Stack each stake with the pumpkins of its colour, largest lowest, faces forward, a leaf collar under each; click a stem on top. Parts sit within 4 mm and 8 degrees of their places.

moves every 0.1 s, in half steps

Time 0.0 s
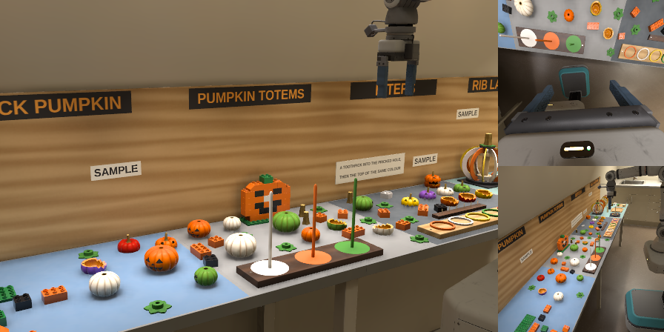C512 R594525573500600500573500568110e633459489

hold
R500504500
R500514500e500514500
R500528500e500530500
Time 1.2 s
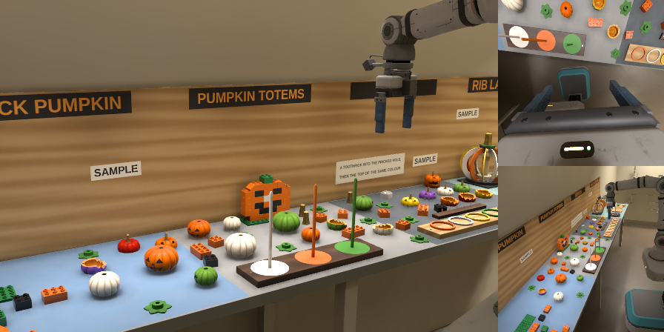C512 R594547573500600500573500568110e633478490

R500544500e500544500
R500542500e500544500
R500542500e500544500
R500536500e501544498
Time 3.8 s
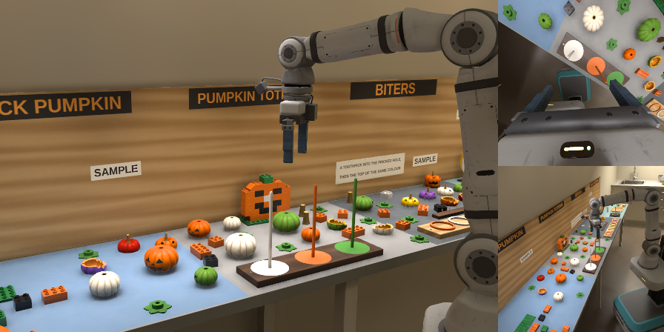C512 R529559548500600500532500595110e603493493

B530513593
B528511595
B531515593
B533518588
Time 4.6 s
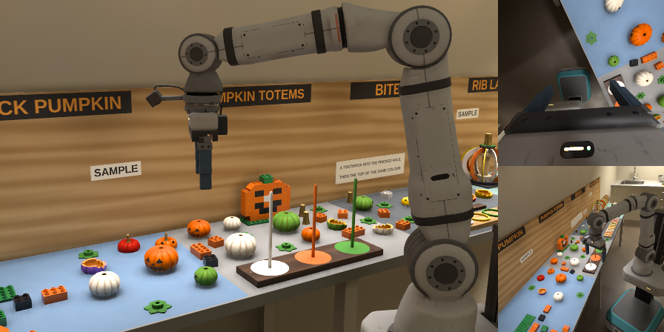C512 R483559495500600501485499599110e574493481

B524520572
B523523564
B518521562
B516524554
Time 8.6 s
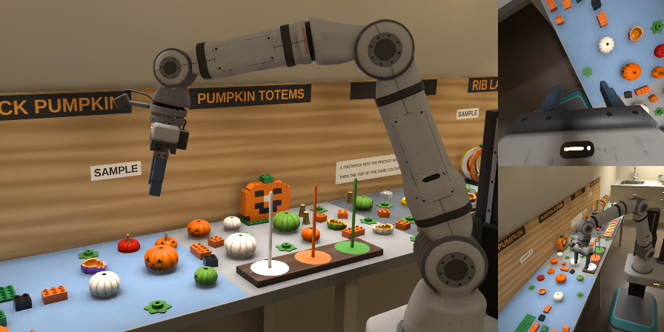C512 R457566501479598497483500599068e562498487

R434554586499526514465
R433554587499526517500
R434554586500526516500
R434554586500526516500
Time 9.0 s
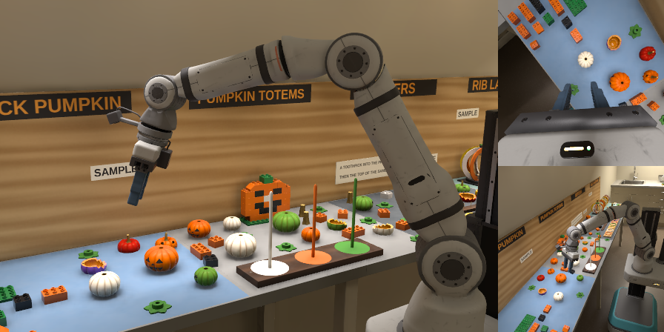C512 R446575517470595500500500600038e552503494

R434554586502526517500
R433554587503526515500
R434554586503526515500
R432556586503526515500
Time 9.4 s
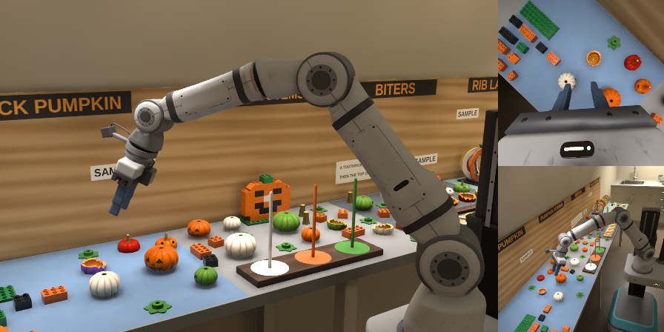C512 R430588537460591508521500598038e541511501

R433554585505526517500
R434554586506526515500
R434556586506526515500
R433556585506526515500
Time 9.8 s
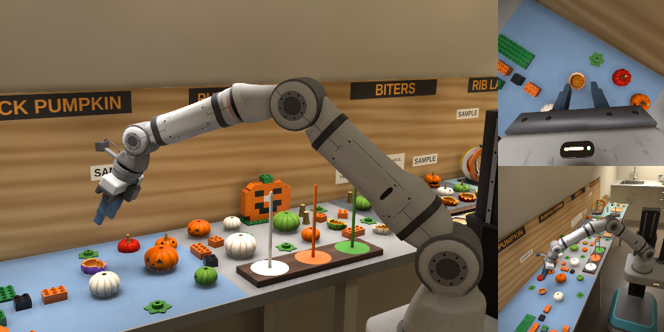C512 R418598553454587518536500593038e529524509

R433556585508526516500
R435554581509526515500
R443550572506522512500
R451542558505518509500
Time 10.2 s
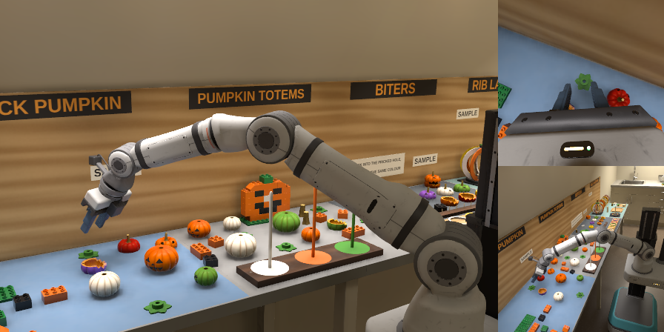C512 R404610572451581531553500585038e518541516

R466530539505514507500
R480518522503508505500
R491508508
R498502503
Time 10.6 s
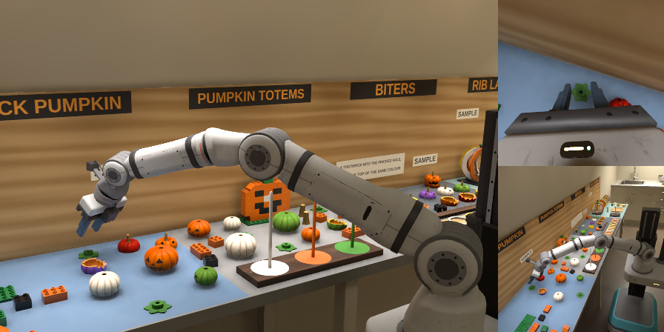C512 R401614577450579535558500582038e514550519

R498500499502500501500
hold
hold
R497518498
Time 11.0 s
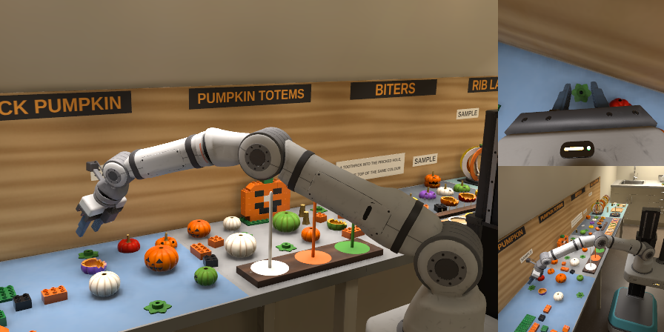C512 R401614576450579536558500582038e514550519

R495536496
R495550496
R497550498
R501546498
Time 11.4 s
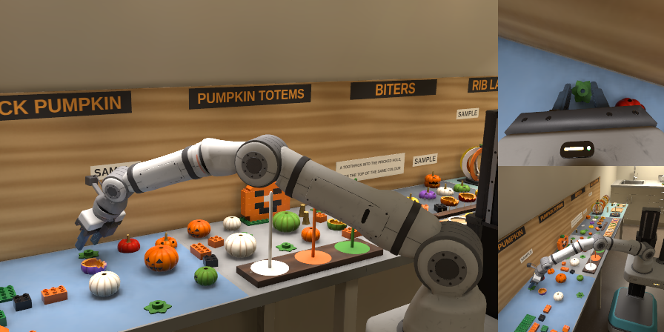C512 R400624576450579536558500582038e512554519

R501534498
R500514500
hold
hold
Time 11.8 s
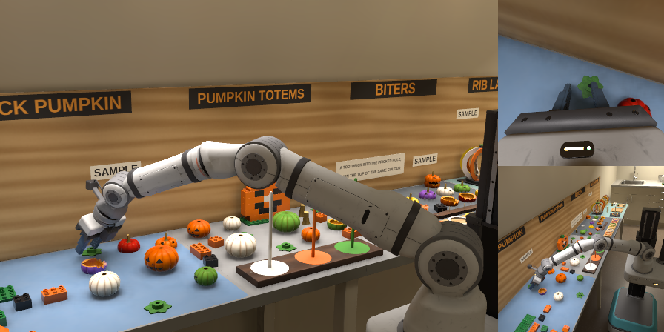C512 R400625576449578537558499582038e512555519

R509496495
R518476494
R516444505500496500500
R508426519499494502500
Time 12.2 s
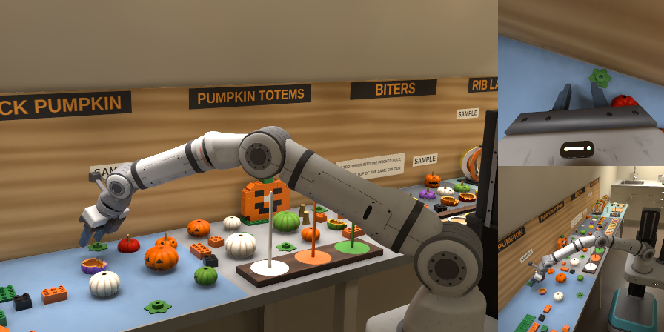C512 R402618576449578536556499583038e514550518

R498442529497494500500
R490470528498494499500
R489498520
R494514511
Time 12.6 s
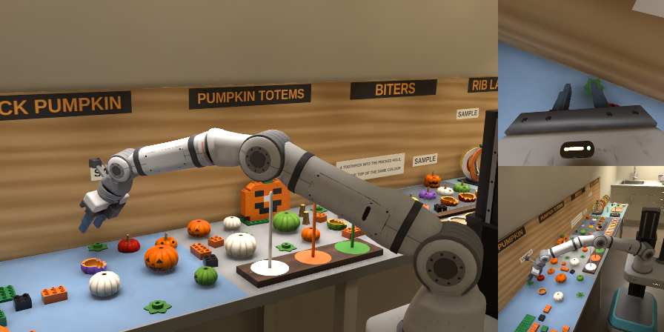C512 R401613581448579533554500584038e514552522

R498514503
hold
hold
hold
R509482495500502500500
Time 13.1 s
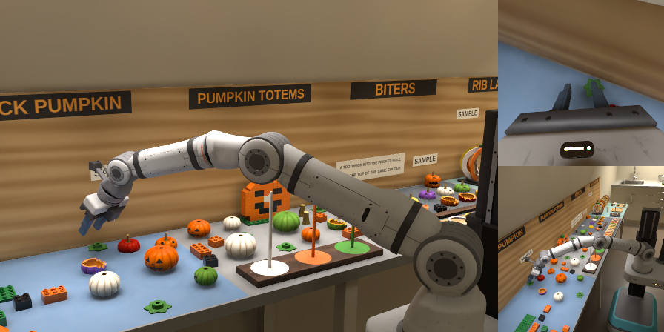C512 R401615581448579533554500584038e514553522

R521466493500506500500
R522456507500518500500
R514466527500530500500
R500496541501530498500
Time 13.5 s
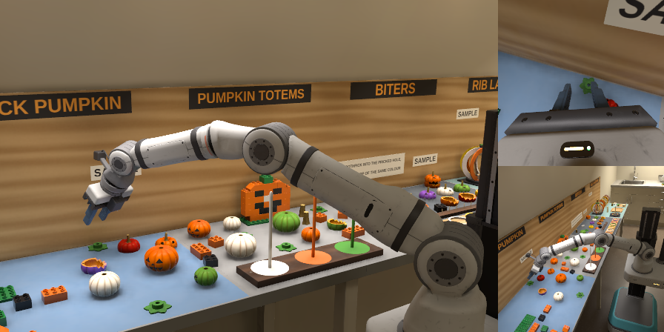C512 R404607583452579539563500577038e516548521

R492522542501524498500
R491536531498516499500
R493532515
R499516504
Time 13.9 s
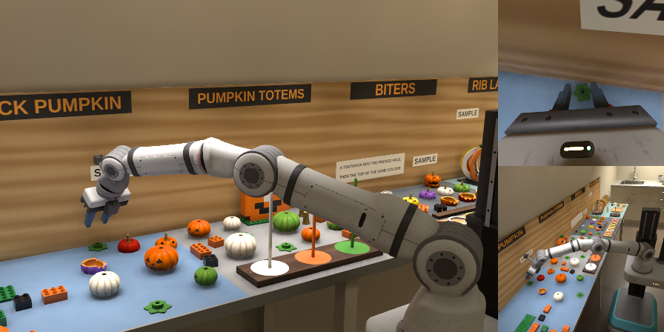C512 R403613589458579544572500569038e511561523

hold
R500500500
hold
R500502500
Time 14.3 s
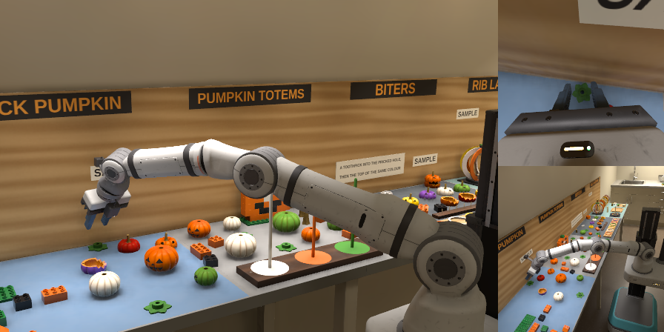C512 R403614589458579544572500569038e511561523

R500516500
R500534500
R500550500502502501500
R500554500
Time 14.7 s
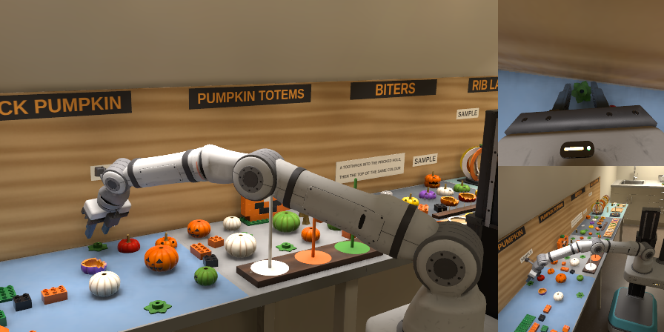C512 R403621589458579545573500568038e511563523

R500544500
R499532502
R500516500
hold
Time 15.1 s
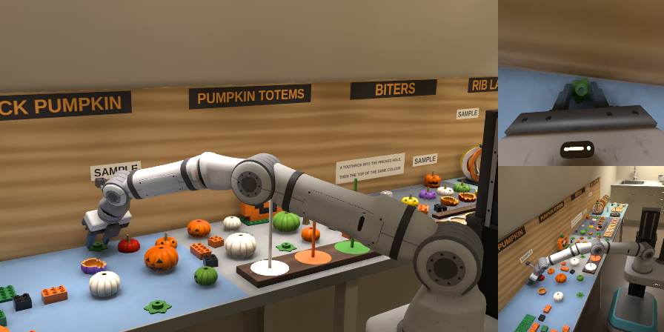C512 R403627589458579545573500568038e510565523

hold
hold
R500500500500500500482
hold
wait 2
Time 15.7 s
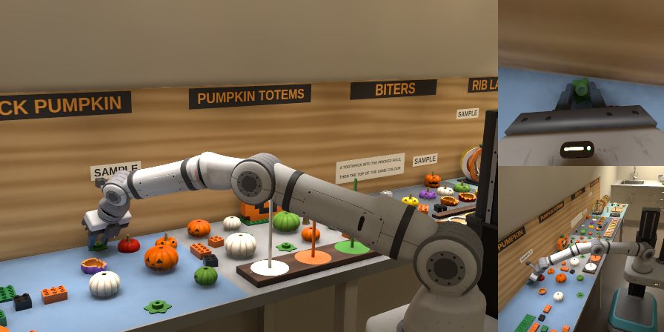C512 R403627589458578545573500568031e510565523

hold
hold
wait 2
R504478501500500500496
R512454497500504500500
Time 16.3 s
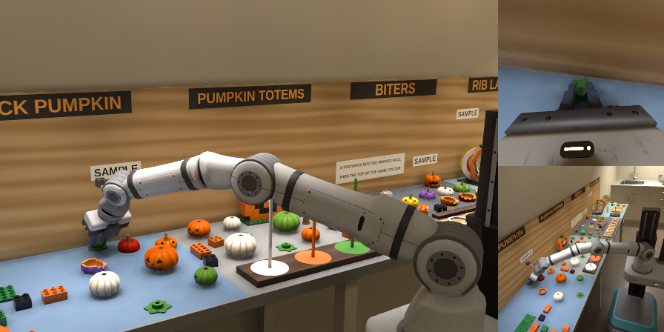C512 R403626589458579545573500568022e510564523

R534424489500514500500
R555412480498522499500
R574408474498528499505
R586416472501534498500
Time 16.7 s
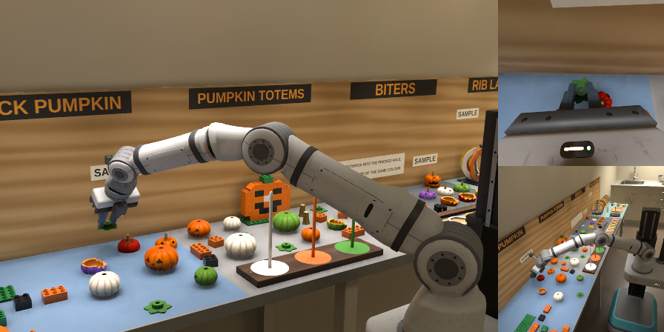C512 R413609586464579550582500558022e517544519

R593424467501536498500
R597430465498538499500
R601436466498540499500
R604442465498540499500
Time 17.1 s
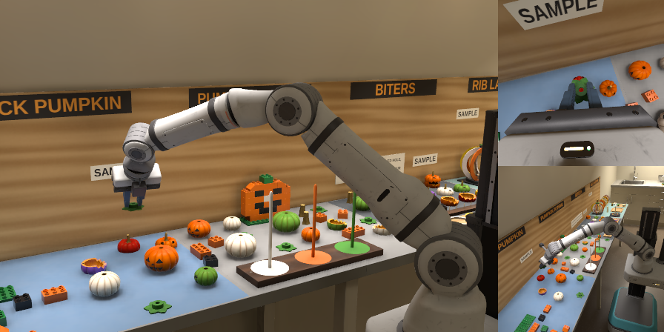C512 R430596580477578557593500537022e529524510

R607446462500540500500
R607448462501540498500
R610448462500542497500
R610450462498540499500
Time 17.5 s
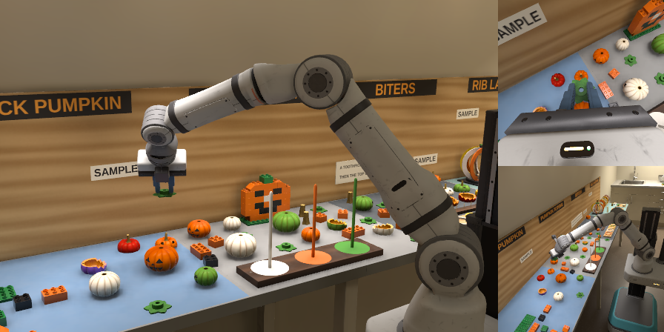C512 R455583571496578562600500506022e541511503

R610450462498540499500
R608452461498540499500
R609454459498538499500
R611454460498538499500
